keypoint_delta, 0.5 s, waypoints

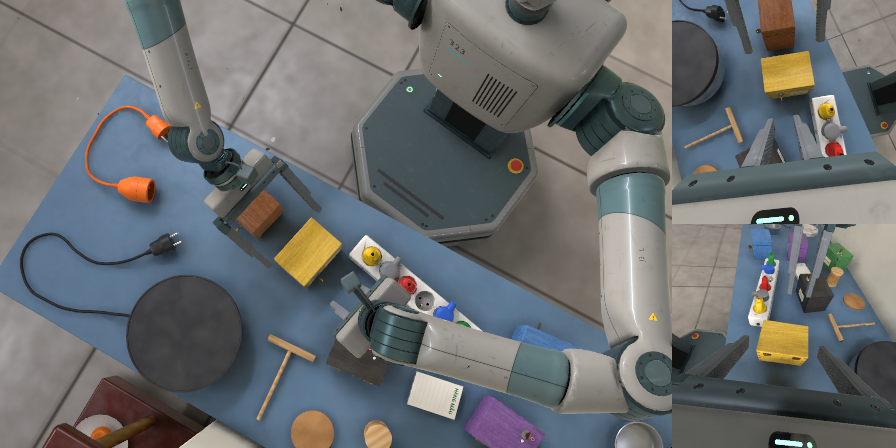R -90 1084 177, 53 71 -46, -66 0 -75, 128. L 16 1082 56, -28 93 25, 66 0 75, 35. Base. Camera 1192, 0 98 18, 100 0 0

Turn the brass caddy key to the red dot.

R530571473502497499502499499 L458567536497503487511502502 B500500500
